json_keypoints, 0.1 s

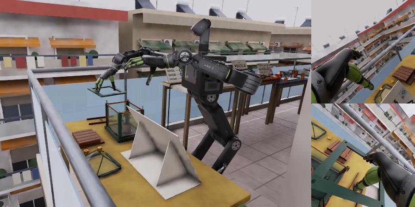R 630 -141 267, 2 2 -100, 96 27 2, 96, tips 15 -8 124, 21 106 124, 4 106 126, -12 107 121, -29 104 102. L 535 332 441, 54 -31 -78, -78 16 -60, 96, tips 15 12 123, 21 -106 124, 4 -106 125, -13 -107 122, -28 -104 102. Base. Camera 765 1294 609, -30 -91 -29, -95 31 3
{"right": {"points": [627.6, -143.1, 387.2, 573.7, -156.5, 266.0, 685.4, -125.0, 268.4], "thumb": [14.7, -7.7, 124.3], "index": [21.0, 105.6, 124.2], "middle": [4.0, 105.8, 125.5], "ring": [-11.9, 106.9, 121.4], "little": [-28.6, 104.1, 102.0]}, "left": {"points": [470.4, 369.2, 535.3, 489.4, 341.5, 406.3, 580.4, 323.2, 475.9], "thumb": [15.0, 12.0, 123.1], "index": [21.1, -105.7, 124.2], "middle": [4.0, -106.2, 125.3], "ring": [-12.5, -106.9, 121.5], "little": [-28.1, -104.4, 102.2]}, "base": [0.0, 0.0, 0.000]}

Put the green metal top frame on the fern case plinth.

{"right": {"points": [607.1, -97.2, 378.0, 553.2, -108.4, 256.6, 665.6, -79.8, 259.6], "thumb": [17.0, -35.9, 110.3], "index": [21.0, 106.0, 124.5], "middle": [1.0, 136.8, 112.5], "ring": [-12.0, 107.0, 121.3], "little": [-28.5, 104.2, 101.9]}, "left": {"points": [469.9, 369.1, 535.7, 489.0, 341.3, 406.7, 580.0, 323.0, 476.3]}}
